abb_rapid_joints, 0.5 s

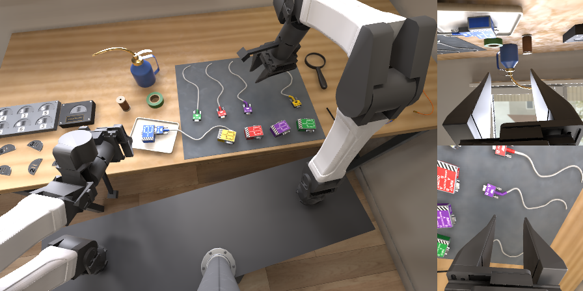R joints -4 14 93 63 81 81, 430 -256 164, 17 14 -98, 98 10 18, 40. L joints 27 -25 162 -18 101 8, 350 184 106, 86 -22 -47, 23 97 -3, 56. Camera 11 -17 681, 39 -11 -91, -28 -96 0
T_ROB_R: MoveAbsJ [-3.8,14.1,93.4,63.3,81.4,80.5], vmax, fine, tool0;
T_ROB_R: g_MoveTo 39.7;
T_ROB_L: MoveAbsJ [26.7,-25.5,161.7,-17.6,101.0,7.8], vmax, fine, tool0;
T_ROB_L: g_MoveTo 56.4;

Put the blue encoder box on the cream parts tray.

T_ROB_L: MoveAbsJ [18.7,-30.6,158.6,-5.8,94.2,5.7], vmax, fine, tool0;
